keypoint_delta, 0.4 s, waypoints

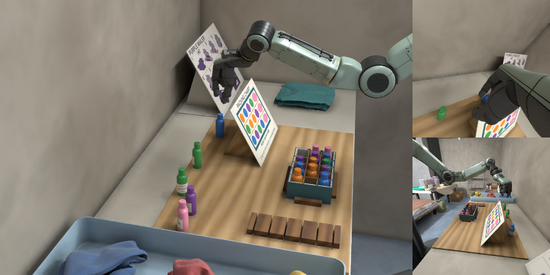R 47 654 1548, -16 99 -3, -43 -4 90, 16, tips 20 31 149, 21 81 150, 8 52 89, -13 48 80. Base. Camera 908, 0 46 89, 100 0 0

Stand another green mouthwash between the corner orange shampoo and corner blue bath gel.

R497502500504500496500499504t500500500i500500500m500500500r500500500 B563499497
